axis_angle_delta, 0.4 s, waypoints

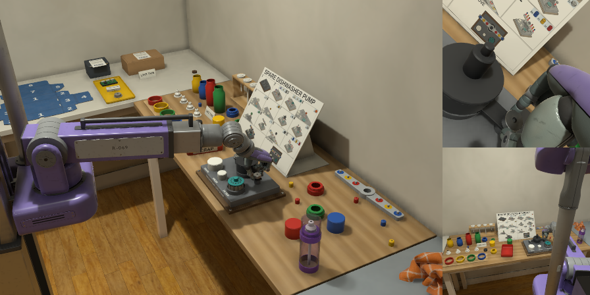R 690 -16 914, -2 1 -100, 96 28 -2, 3, tips 15 30 121, 16 65 122, 7 32 73, -8 29 66, -17 31 57. Base. Camera 207 -1366 1856, 22 84 -50, 96 -28 -5

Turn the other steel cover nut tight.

position: 0.0 0.1 0.1; rotation: -0.01 0.00 -1.00 46.3; gripper: 0.0; thumb: 0.2 1.6 -0.6; index: 0.2 -1.5 -0.4; middle: 0.0 0.0 -0.3; ring: 0.0 0.1 -0.3; little: 0.0 0.1 -0.1
base: 0.0 0.0 0.0
